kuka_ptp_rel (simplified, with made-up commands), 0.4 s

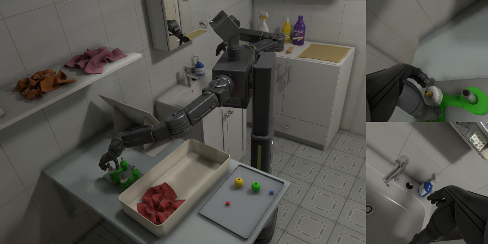R joints 92 131 -82 127 -100 64 -155, 273 -536 207, 0 0 -100, 90 -43 0, 81, tips 13 -10 103, 18 89 104, 3 90 105, -11 90 102, -24 88 86. L joints 91 78 -110 73 87 -35 14, 530 578 68, 0 0 -100, -97 -26 0, 48, tips 13 -9 105, 20 -70 105, 6 -70 105, -9 -34 55, -18 -33 50. Torso joints 744. Base. Camera -319 1431 1038, 37 -75 -55, -92 -37 -11

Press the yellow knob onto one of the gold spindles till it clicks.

L: PTP_REL {A1 4.59, A2 2.65, A3 2.85, A4 7.06, A5 -5.97, A6 -7.58, A7 5.44}
L: GRIP(51.1)
